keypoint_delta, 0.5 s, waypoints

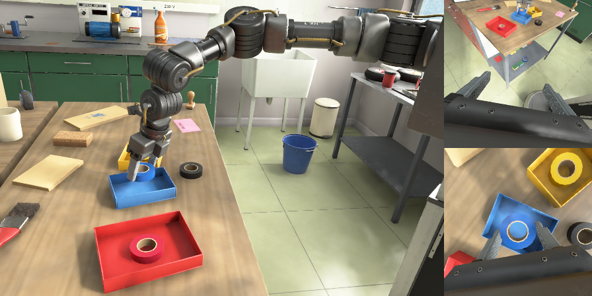R -177 464 772, -27 95 15, 47 0 88, 69. L 414 282 341, -62 64 46, 65 8 76, 110. Camera 535, 3 45 89, 100 -7 0

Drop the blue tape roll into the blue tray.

R500525500505500509495500492 L500500500
